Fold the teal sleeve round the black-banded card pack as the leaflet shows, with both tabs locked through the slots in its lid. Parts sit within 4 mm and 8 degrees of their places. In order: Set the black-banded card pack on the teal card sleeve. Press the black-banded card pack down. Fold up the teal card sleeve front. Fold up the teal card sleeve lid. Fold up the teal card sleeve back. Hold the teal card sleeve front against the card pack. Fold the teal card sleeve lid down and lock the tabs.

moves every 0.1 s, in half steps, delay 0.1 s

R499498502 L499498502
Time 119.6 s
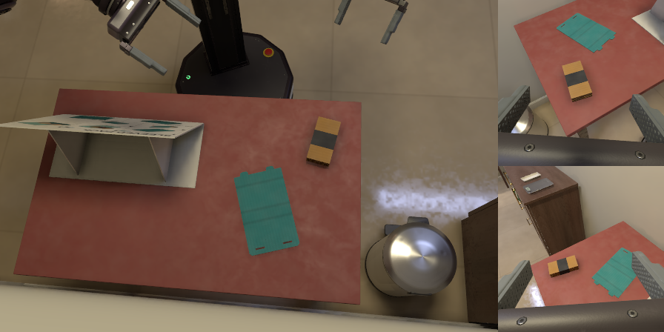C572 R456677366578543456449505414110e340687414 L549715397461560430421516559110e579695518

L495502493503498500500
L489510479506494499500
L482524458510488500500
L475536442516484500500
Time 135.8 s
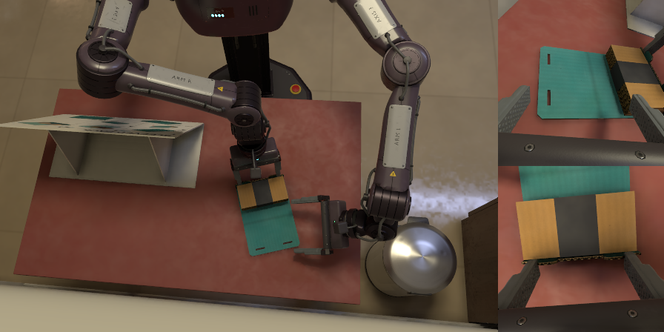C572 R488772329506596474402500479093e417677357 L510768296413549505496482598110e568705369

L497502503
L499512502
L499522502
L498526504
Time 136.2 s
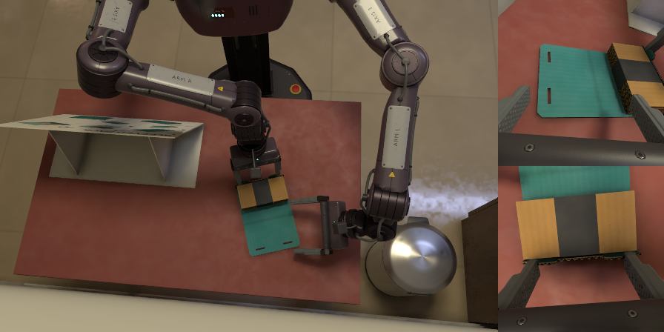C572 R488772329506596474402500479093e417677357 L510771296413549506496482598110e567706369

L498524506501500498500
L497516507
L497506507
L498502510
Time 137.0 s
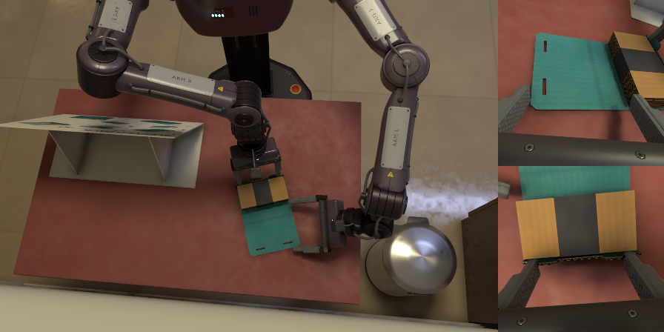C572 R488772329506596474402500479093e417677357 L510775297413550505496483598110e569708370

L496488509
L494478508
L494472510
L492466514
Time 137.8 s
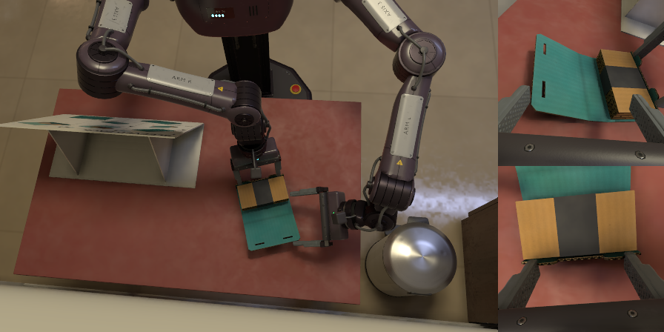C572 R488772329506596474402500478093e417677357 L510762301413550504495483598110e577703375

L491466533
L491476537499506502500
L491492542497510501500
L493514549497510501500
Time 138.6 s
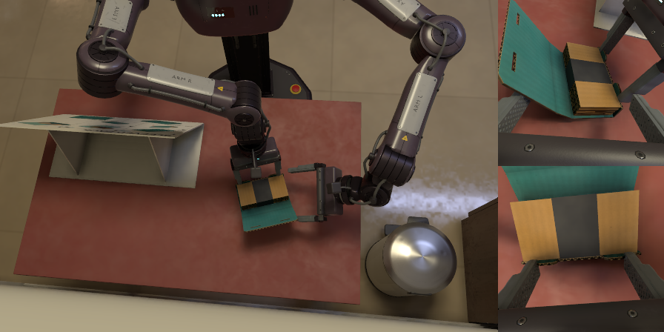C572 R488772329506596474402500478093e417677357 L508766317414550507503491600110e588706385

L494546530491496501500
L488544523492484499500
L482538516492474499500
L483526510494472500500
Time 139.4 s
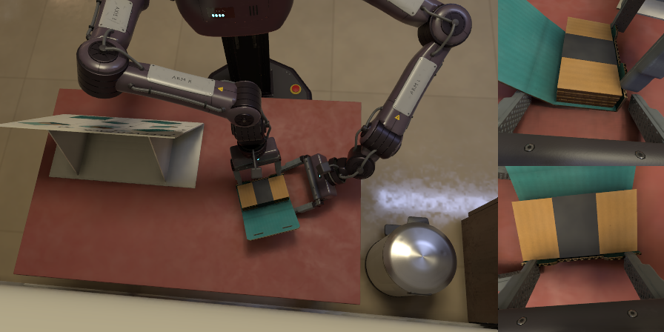C572 R488772329506596474403500477093e417677357 L505777320416550480478501597093e596714399

L492504514
hold
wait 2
R497500501500500500500 L498502499500500500496
hold
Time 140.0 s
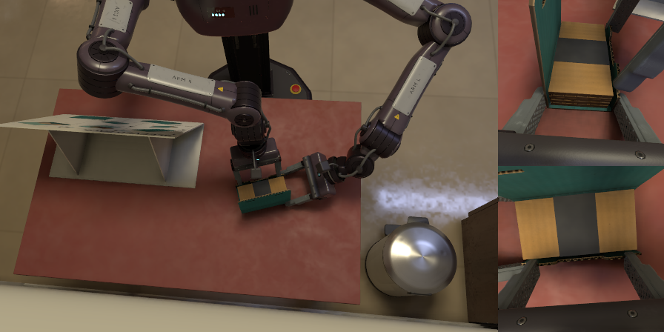C572 R488772328506596474402500478093e417677357 L504777322415550482479500598073e595714399

hold
hold
R499500502500500500511
hold
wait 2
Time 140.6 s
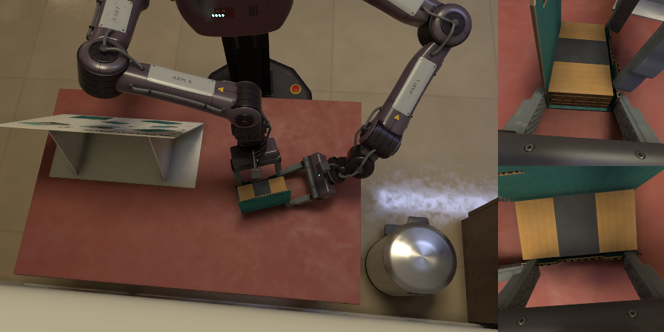C572 R488772328506596474402500479093e417677357 L504777322415550482480500598073e595714399

hold
hold
R498494499496500498500
R499478497492500499500
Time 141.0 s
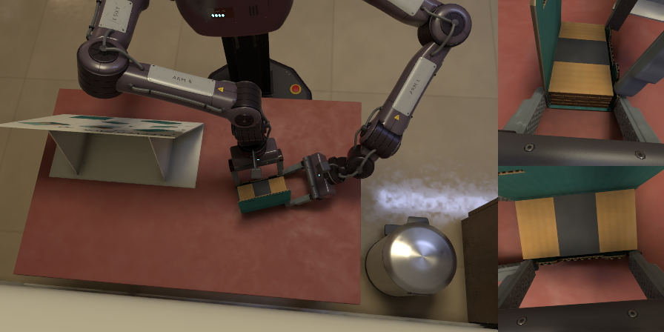C572 R488772328506596473402500478104e416677357 L504777322415549482480500598073e595714399

R499454491482500497460
R505426474473502493460
R508408456466502492460
R511408442464500493500
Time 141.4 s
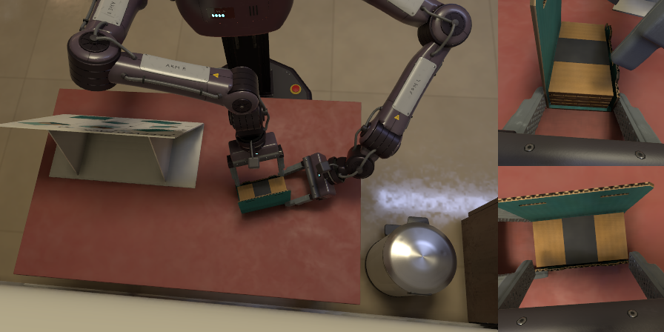C572 R490757322510589456402500479104e414670359 L504777322415549482479500598073e595714399

R513426434466500494500
R515454428473500493500e507486505
R512484436478500495500
R505510463484500496460
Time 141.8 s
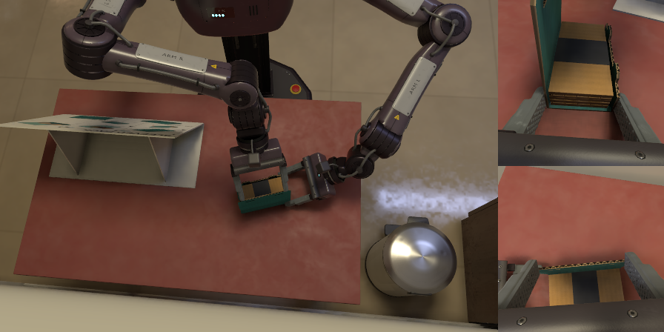C572 R493747307513577438402500479079e415666361 L504777322415549482479500598073e595714399

R500526496490500498460
R493524527494500498460
R487520551498500499469
R484524565
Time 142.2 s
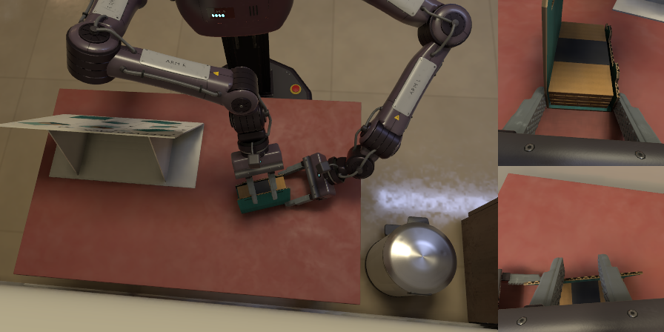C572 R492751311514574434402500479022e415668360 L504777322415549482479500598072e595714399

R487532568
R486546564
R488552554
R490546539e514518493 L498502499501498498500
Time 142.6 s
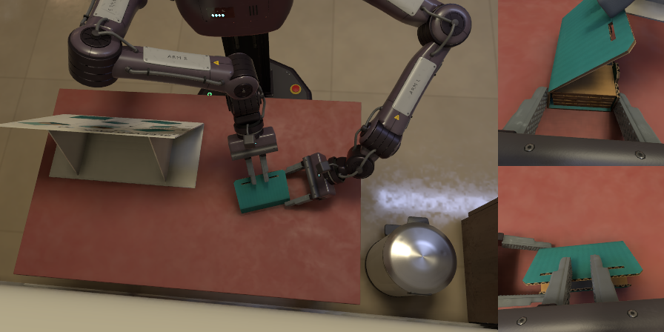C572 R489760324514574434402500479020e416671359 L504777322415549482480500598072e595714399

R493534532e510512496
R492522529e508510497
R493512523e505506498
R494506515
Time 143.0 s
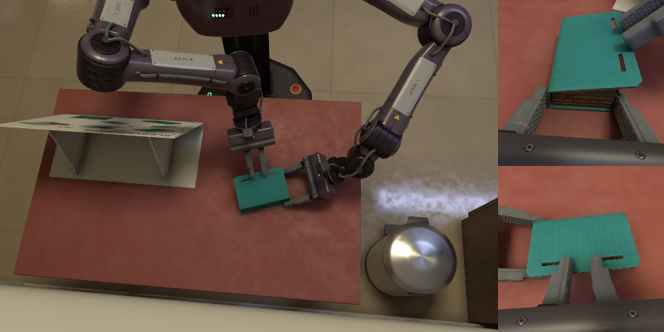C572 R488765330514574434402500479020e419673358 L504777322415550482479500598072e595714399

R497506507500500500500
R499504497
R500504494
R500510494
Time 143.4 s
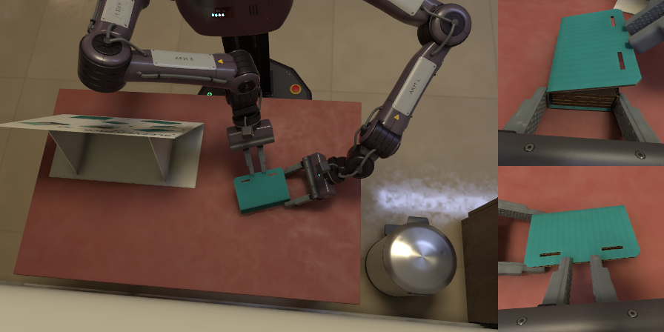C572 R488766330514574434402500479020e419673358 L504777322415550482479500598073e595714399

R500516496
R499516497
R499516497
R499516497
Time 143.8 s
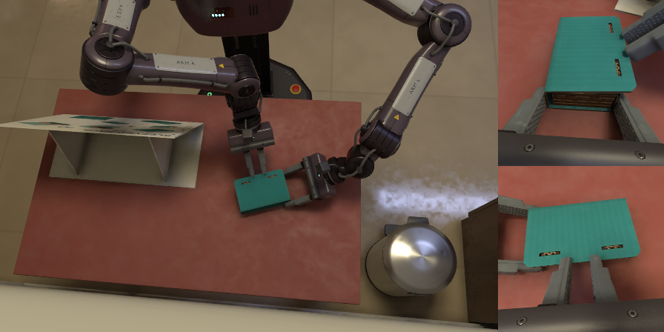C572 R488770330514574435402500479020e419676357 L504777321415550481478500598073e595714399

R500514496
hold
hold
L499498502500500500500
hold
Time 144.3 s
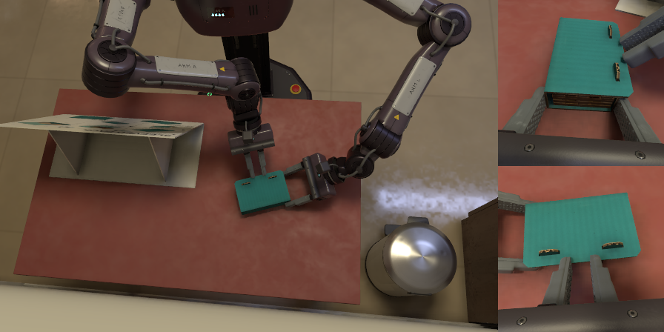C572 R488772330514574435402500479019e420677357 L504777321415550481478500598073e596714399

hold
hold
L499498502500500500500
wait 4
R497490507 L497498501500500500517
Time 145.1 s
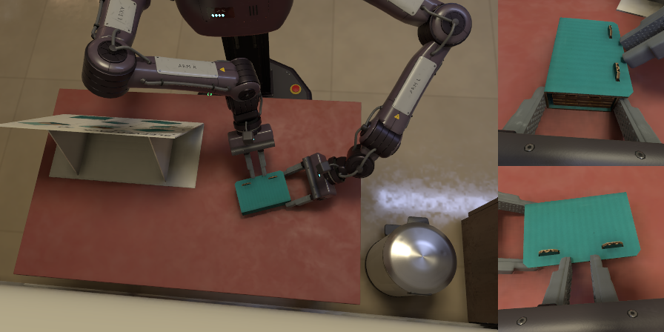C572 R488772330514574434402500479020e420677357 L504777321416550480477500597073e596714400

R496476520500500500540
R492456534502500501540
R490440544504500502540e498448516
R488430545506500500540e500420530
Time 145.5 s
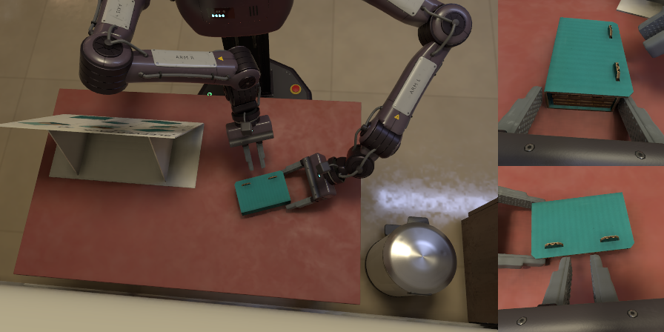C572 R487763336514575436402500479027e419670359 L504777321415550480477500597090e596714400

R489432543508500501540e501414539 L501498503
R492448534507500503539e498438532 L510492506501504498500
R494466524e499460523 L521486511
R495482511e499478513 L530476511501500498500
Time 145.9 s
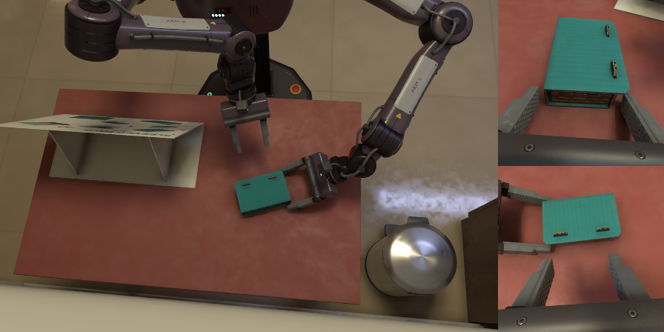C572 R485752343513578439402500479060e419655366 L507776322415550482479500598090e597713401

L535468510500500494520
R499498502 L533460509501500487500
L527456507503500482500
L526450506506500476500
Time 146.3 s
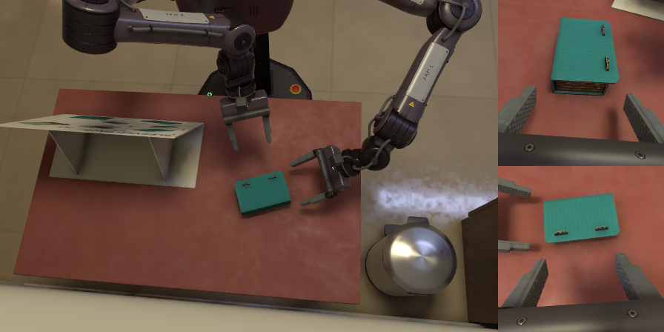C572 R485751344513578439402500479080e419654367 L514768324420558482478500598110e600707405

L526446506506502474500
L521456507505502478500
L515470506504500484500
L507486505
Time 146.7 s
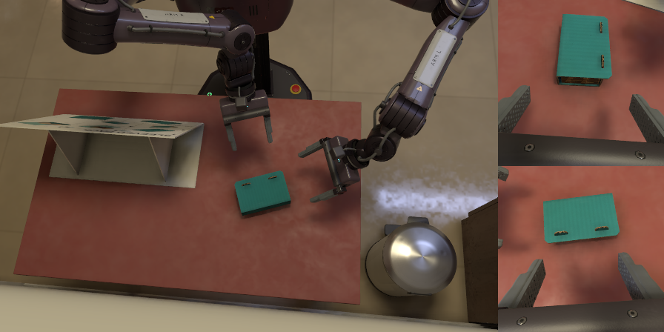C572 R485751344513578439402500479080e419654367 L519759325430570485479500598110e600701404

hold
L497498501
hold
hold
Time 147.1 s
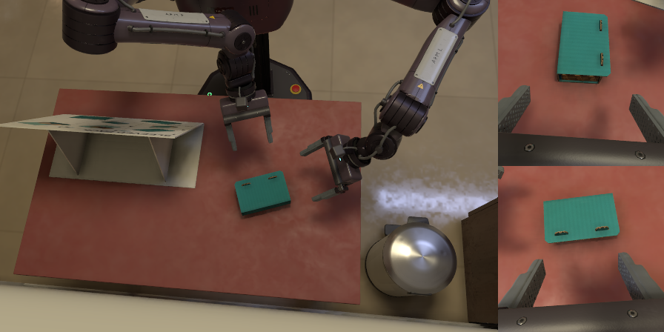C572 R485751344513578439402500479080e419654367 L520758325431570485479500598110e600701404

hold
L497498503
hold
L497498503
hold
L497498501
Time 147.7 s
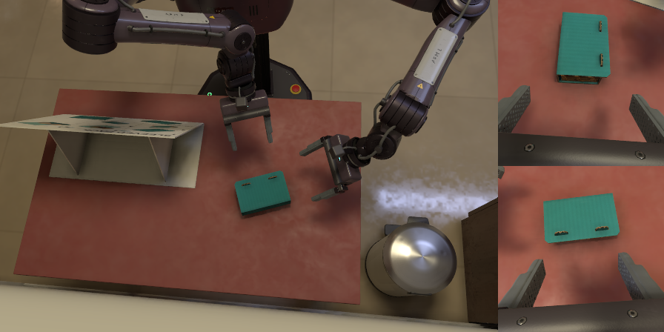C572 R485751344513578439402500479080e419654367 L519758325431570485479500598110e600701404

hold
hold
hold
hold
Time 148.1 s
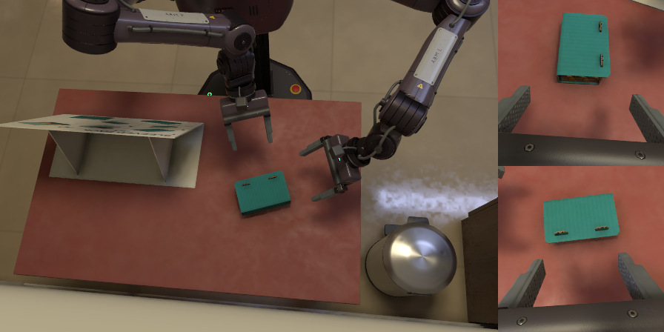C572 R485751344513578439402500479080e419654367 L519758325431570485479500598110e600701404

hold
hold
hold
hold
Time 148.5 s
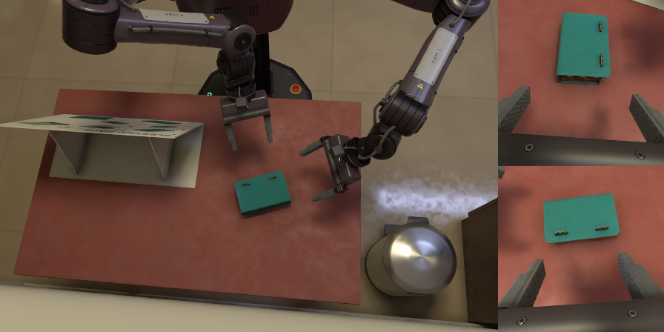C572 R485751344513578439402500479080e419654367 L519758325431570485479500598110e600701404

done
